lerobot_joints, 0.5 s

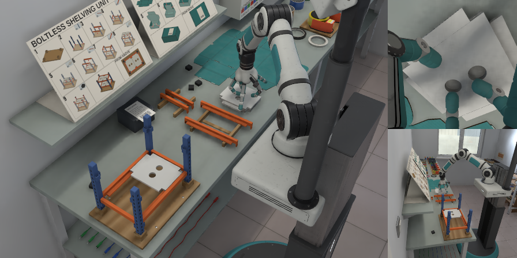R joints 45 59 82 -5 42 -42, 464 -431 44, -9 0 -100, 100 0 -9, 50, tips 0 -33 134, 113 -37 129, 19 27 134, -19 26 134, -113 -36 129. Torso joints 824. Base. Camera -273 1051 1417, 41 -59 -70, -82 -57 1
{"j1.pos": 45.4, "j2.pos": 59.3, "j3.pos": 82.2, "j4.pos": -5.1, "j5.pos": 42.2, "j6.pos": -41.8, "grip.pos": 32, "thumb_x.pos": 0.0, "thumb_y.pos": -32.8, "thumb_z.pos": 133.6, "index_x.pos": 112.7, "index_y.pos": -36.9, "index_z.pos": 129.3, "middle_x.pos": 19.3, "middle_y.pos": 26.8, "middle_z.pos": 133.7, "ring_x.pos": -19.4, "ring_y.pos": 26.5, "ring_z.pos": 134.1, "little_x.pos": -112.7, "little_y.pos": -36.3, "little_z.pos": 129.4, "t1.pos": 824.5, "forward.pos": 0.0, "left.pos": 0.0, "turn_left.pos": 0.0}

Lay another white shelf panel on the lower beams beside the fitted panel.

{"j1.pos": 45.1, "j2.pos": 59.2, "j3.pos": 82.6, "j4.pos": -5.2, "j5.pos": 42.0, "j6.pos": -41.4, "grip.pos": 32, "thumb_x.pos": 0.0, "thumb_y.pos": -32.8, "thumb_z.pos": 133.6, "index_x.pos": 112.7, "index_y.pos": -36.9, "index_z.pos": 129.4, "middle_x.pos": 19.3, "middle_y.pos": 26.9, "middle_z.pos": 133.7, "ring_x.pos": -19.4, "ring_y.pos": 26.4, "ring_z.pos": 134.1, "little_x.pos": -112.3, "little_y.pos": -36.3, "little_z.pos": 129.4, "t1.pos": 824.5, "forward.pos": 0.0, "left.pos": 0.0, "turn_left.pos": 0.0}
